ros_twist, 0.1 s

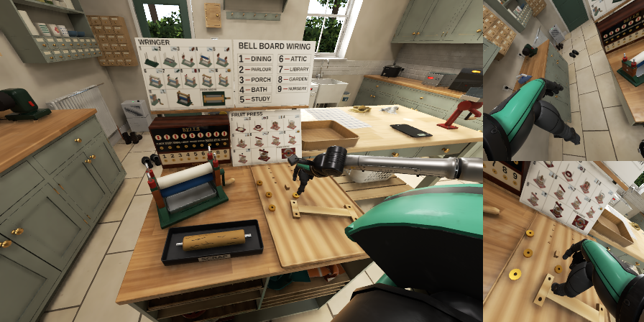R 375 -460 129, 5 8 -100, 85 -53 0, 39, tips 15 10 125, 15 83 126, 7 44 74, -10 40 66, -22 39 59. L 419 338 505, 0 0 -100, -100 0 0, 96, tips 15 12 123, 21 -106 124, 4 -106 125, -13 -107 122, -28 -104 102. Base. Head -29 35. Camera 89 -43 573, 70 -40 -59, -49 -87 1

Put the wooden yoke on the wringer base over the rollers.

right_twist: {linear: {x: -0.163, y: -0.145, z: -0.103}, angular: {x: -0.06, y: 0.05, z: -0.07}}
right_gripper: {position: 0.038}
right_thumb: {thumb_x: 0.000, thumb_y: 0.000, thumb_z: 0.000}
right_index: {index_x: 0.000, index_y: 0.000, index_z: 0.000}
right_middle: {middle_x: 0.000, middle_y: 0.000, middle_z: 0.000}
right_ring: {ring_x: 0.000, ring_y: 0.000, ring_z: 0.000}
right_little: {little_x: 0.000, little_y: 0.000, little_z: 0.000}
left_twist: {linear: {x: 0.000, y: 0.000, z: 0.000}, angular: {x: 0.00, y: 0.00, z: 0.00}}
left_gripper: {position: 0.096}
left_thumb: {thumb_x: 0.000, thumb_y: 0.000, thumb_z: 0.000}
left_index: {index_x: 0.000, index_y: 0.000, index_z: 0.000}
left_middle: {middle_x: 0.000, middle_y: 0.000, middle_z: 0.000}
left_ring: {ring_x: 0.000, ring_y: 0.000, ring_z: 0.000}
left_little: {little_x: 0.000, little_y: 0.000, little_z: 0.000}
cmd_vel: {linear: {x: 0.000, y: 0.000}, angular: {z: 0.00}}
head: {pan: 0.00, tilt: 0.00}
